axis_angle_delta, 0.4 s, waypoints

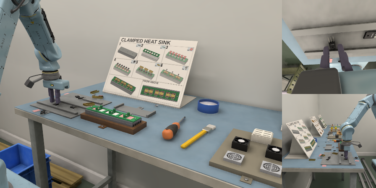R 452 184 24, 1 0 -100, 12 -99 0, 21. Base. Camera -156 -639 335, 81 52 -28, 54 -84 2

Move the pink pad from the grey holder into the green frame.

position: -2.6 0.6 2.2; rotation: 0.00 0.00 -1.00 5.9; gripper: 2.7
base: 0.0 0.0 0.0
